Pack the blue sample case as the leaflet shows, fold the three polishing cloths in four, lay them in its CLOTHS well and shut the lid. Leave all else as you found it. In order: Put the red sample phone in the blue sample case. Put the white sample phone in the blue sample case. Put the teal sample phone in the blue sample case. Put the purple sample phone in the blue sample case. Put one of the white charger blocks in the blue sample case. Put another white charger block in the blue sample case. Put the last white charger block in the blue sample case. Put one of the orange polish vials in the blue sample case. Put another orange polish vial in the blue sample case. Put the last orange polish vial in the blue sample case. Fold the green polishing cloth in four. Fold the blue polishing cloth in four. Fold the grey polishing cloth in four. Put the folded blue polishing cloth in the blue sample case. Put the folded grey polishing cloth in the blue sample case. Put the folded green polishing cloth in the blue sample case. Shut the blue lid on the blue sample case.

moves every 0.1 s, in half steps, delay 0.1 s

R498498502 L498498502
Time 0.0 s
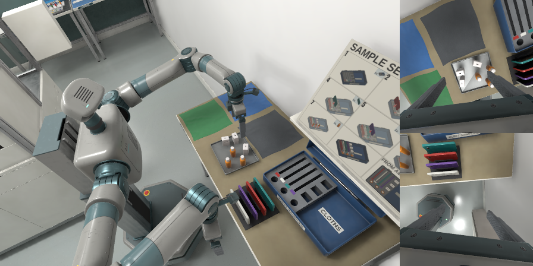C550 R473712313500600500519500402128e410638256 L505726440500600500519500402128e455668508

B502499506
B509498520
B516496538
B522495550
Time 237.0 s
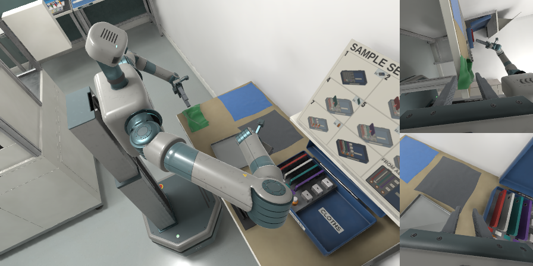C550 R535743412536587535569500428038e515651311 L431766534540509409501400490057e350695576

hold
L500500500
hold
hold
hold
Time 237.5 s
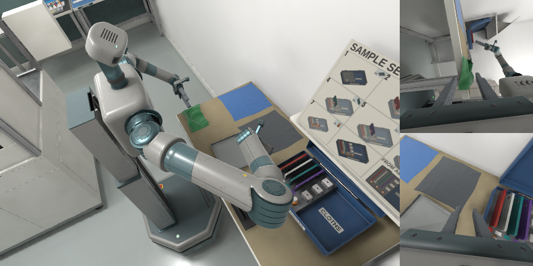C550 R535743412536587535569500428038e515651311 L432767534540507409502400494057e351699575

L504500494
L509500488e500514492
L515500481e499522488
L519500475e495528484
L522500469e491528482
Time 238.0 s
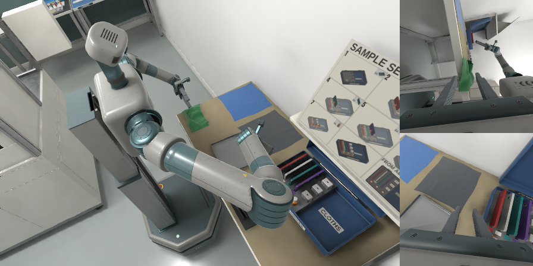C550 R535743412536586535569500428038e515651311 L433767533540507409502400494057e351701574

L520500465e491528482
L516498469e493524484
L511498477e495518488
Le496512492
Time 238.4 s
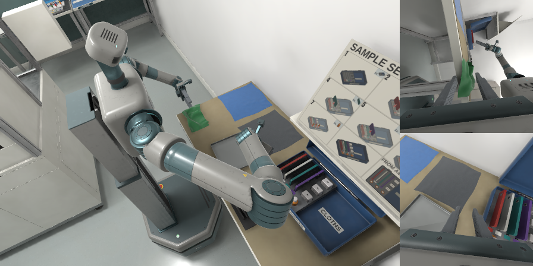C550 R535743412536587535569500428038e515651311 L437767527540507409502400494057e350705571

hold
hold
hold
L498500498500500500483
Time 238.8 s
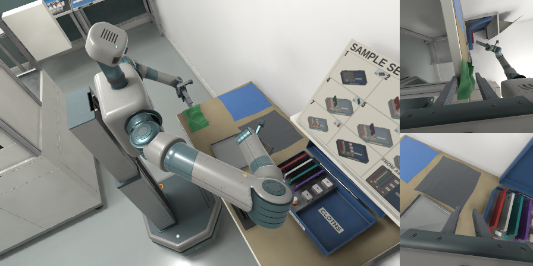C550 R535743412536587535569500428038e515651311 L438767526540507409502400494057e349706570

hold
hold
hold
L498498500500500500484
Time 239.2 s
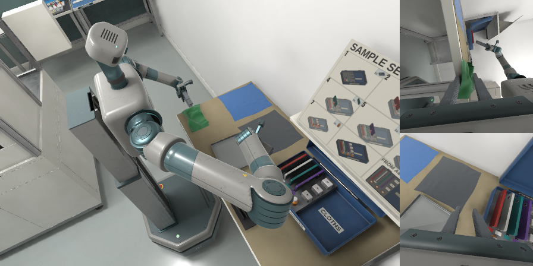C550 R535743412536587535569500428038e515651311 L438767526540507409502400494040e349706570

hold
L500498500500500500486
hold
hold
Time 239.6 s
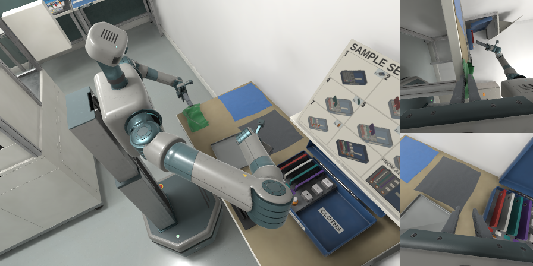C550 R535743412536586535569500428038e515651311 L438767526540507409503400494009e349706570

L498498498
L498498498500500500495
L498498498500500500495
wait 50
Le496506494
hold
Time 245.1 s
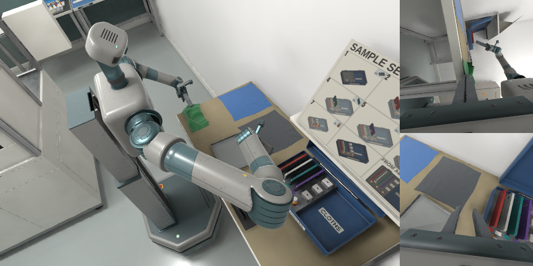C550 R535743412536587535569500428038e515651311 L438767526540507409503400494002e349707570

hold
hold
hold
L498492498504500500500
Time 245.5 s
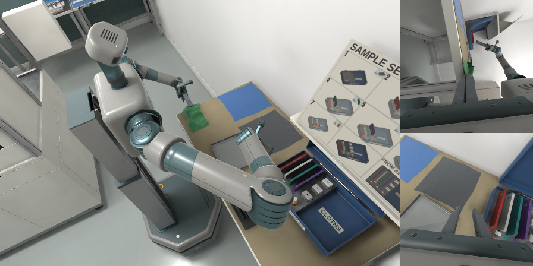C550 R535743412536586535569500428038e515651311 L438767526540507409503400494002e349707569

L498486498506500502500e488488503
L498478500512500505500e478478505
L500470500516500507500e474470509
L498464498520500509500e471454515
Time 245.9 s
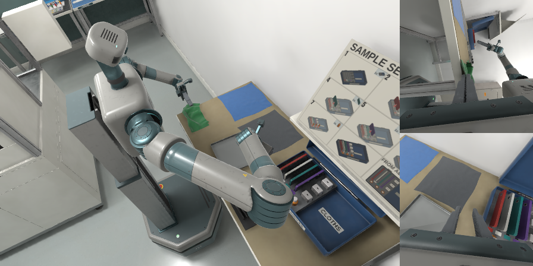C550 R535743412536587535569500428038e515651311 L438764526540513409505401488002e345704570

L500462496523502511500e477440523
L500462494525502511500
L503466490525504511500
L503472486525506511500
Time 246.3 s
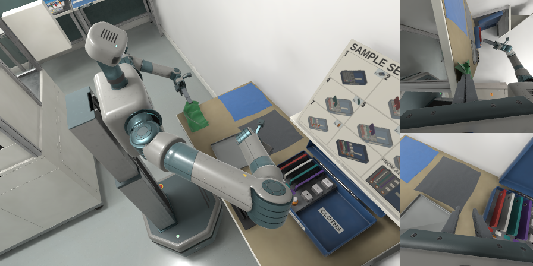C550 R535743412536586535569500428038e515651311 L438759525538527411511404476002e342696573

L503474484525506511500
L503474484525506513500
L503474484525506513500
L505474484525508513500
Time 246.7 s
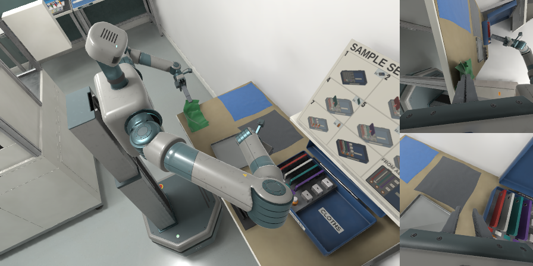C550 R535743412536587535569500428038e515651311 L439755523532542415517409461002e343685578

L505476484525508513500
L505476486525508513500
L503476484525506513500
L503480482525506513500
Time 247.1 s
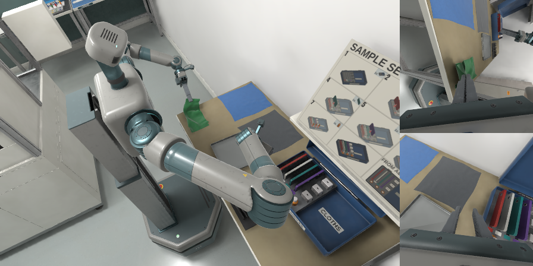C550 R535743412536587535569500428038e515651311 L440751520523559423522419445002e346678581

L503482482525506511500
L505488480525506511500
L505490480525506513500
L507492478525504513500
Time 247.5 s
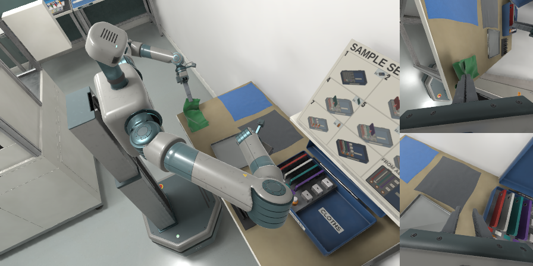C550 R535743412536587535569500428038e515651311 L441748517517570431526429435002e349677582

L507492478525504513500
L505494478525504513500
L505492478525506513500
L505492478525506513500
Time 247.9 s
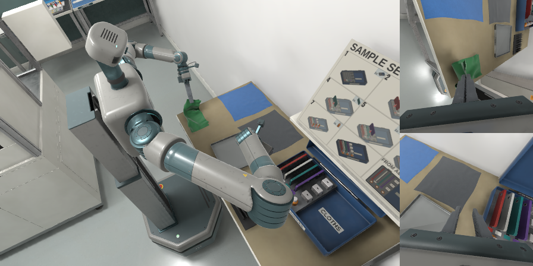C550 R535743412536587535569500428038e515651311 L442747514509581441529442424002e355683582

L507492480525504511500
L507492480527504511500
L505492480527504513500
L505490480527506513500e594534493
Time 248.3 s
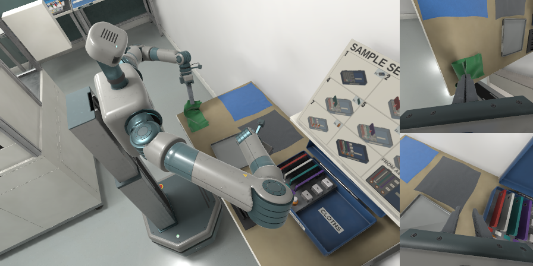C550 R535743412536587535569500428038e515651311 L443746510501589454531456415002e366691582

L505492480525506513500e597528491
L505494478525504511500
L505498478528504509500
L505502478528504507500
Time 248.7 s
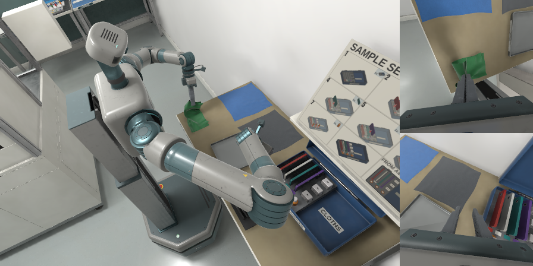C550 R535743412536587535569500428038e515651311 L444745507493595469531472409002e382696580

L505504476528504507500e599522475
L505506476530502506500e603508477
L505508476530502506500e605496479
L505508478530502506500e605492475
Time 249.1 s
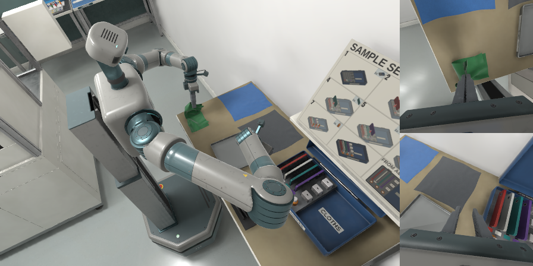C550 R535743412536586535569500428038e515651311 L446746503489598486530489405002e398701576

L505506478530502506500e608488471
L505506478528504503500e606482467
L505506478528504503500e606482459
L505506478528504505500e606478457
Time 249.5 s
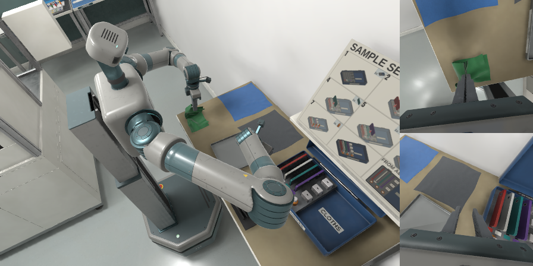C550 R535743412536587535569500428038e515651311 L447748499486599503529507405002e416699572

L505506478530502506500e607478451
L505506476530502506500e607474447
L505506476528502503500e601472441
L505510478528504503500e595472439
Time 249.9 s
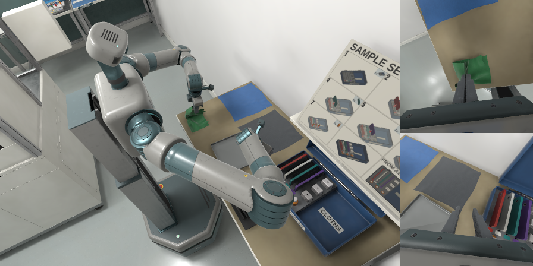C550 R535743412536587535569500428038e515651311 L448749495483596520527524407002e435695564

L505514480528504503500e591470435
L503518480528506501500e588472430
L503520480528506501500e584474424
L503520480528506501500e578476420
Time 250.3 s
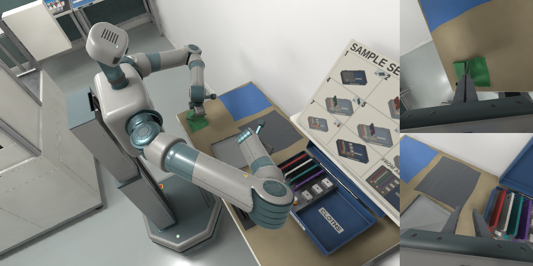C550 R535743412536587535569500428038e515651311 L449752492482591537524540412002e451691552

L503520480528506501500e574476416
L503518480528506499500e571474411
L503518480528506499500e567476407
L503518482526504499500e554484415
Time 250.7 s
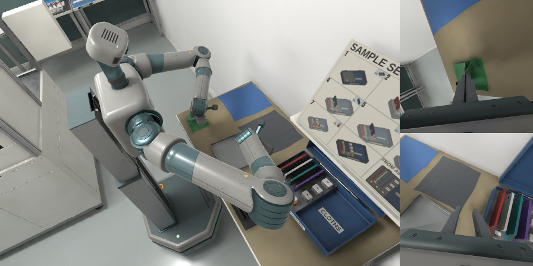C550 R535743412536586535569500428038e515651311 L450756488483583553520555419002e465687538

L503516484522504501500e544486424
L503512488516502501500e531488441
L500508492512502501500e524486455
Le513492475
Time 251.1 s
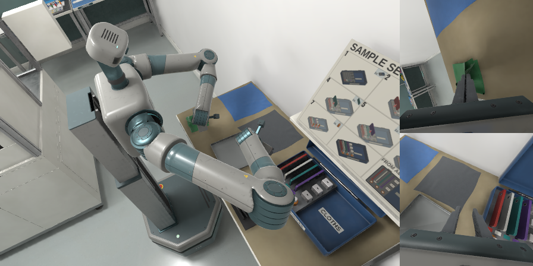C550 R535743412536586535569500428038e515651311 L451759485484576563518565427002e473684524

hold
hold
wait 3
L498500502
hold
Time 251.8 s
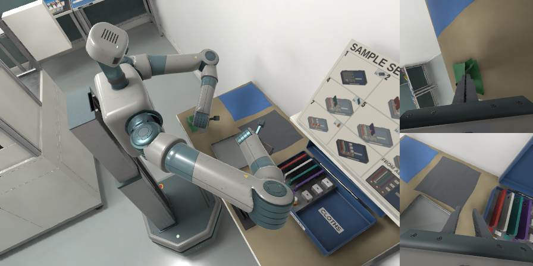C550 R535743412536586535569500428038e515651311 L451759485484574565518567428002e475683521

hold
L498504500504500500500e507494486
L498508496508500500500e514492471
L500510492508500502500e518486463
L502508492506500502508e516486465
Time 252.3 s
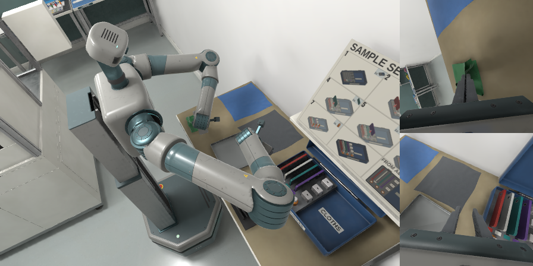C550 R535743412536586535569500428038e515651311 L451760485484573567518569430002e476683519

L502504494e513482473
L500502498502500500509e513478479
L498498498e513474481
L498496496e513472481
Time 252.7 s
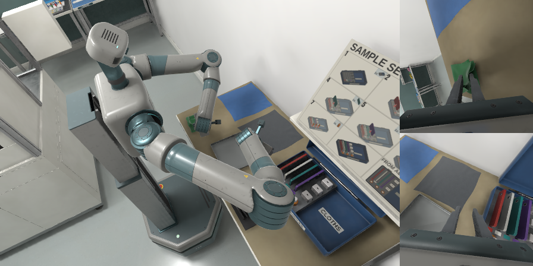C550 R535743412536586535569500428038e515651311 L452761484483571569517571431020e478680514

L498494492e513470481
L500492492e511474479
L500494494e509480486
L498496498500500500503
